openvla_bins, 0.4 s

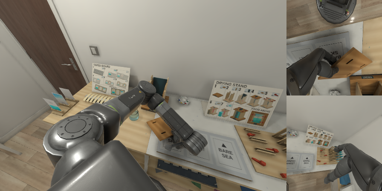R 494 -24 88, 0 75 67, 71 -47 52, 96, tips 15 -12 123, 24 104 125, 6 106 125, -10 40 66, -22 38 62. L 185 240 600, -12 -26 96, -17 -95 -28, 3, tips 15 -36 124, 24 -54 126, 6 -54 125, -10 -42 56, -22 -42 51. Base. Head 46 42. Camera 671, 0 -75 -67

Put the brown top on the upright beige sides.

128 128 128 128 128 128 179 128 141 128 128 115 128 128 114 128 128 128 128 128 128 128 123 103 121 98 135 119 0 128 128 128 128 128 128 128 128 128 128 128 128 128 128 128 128 128 128 128 128
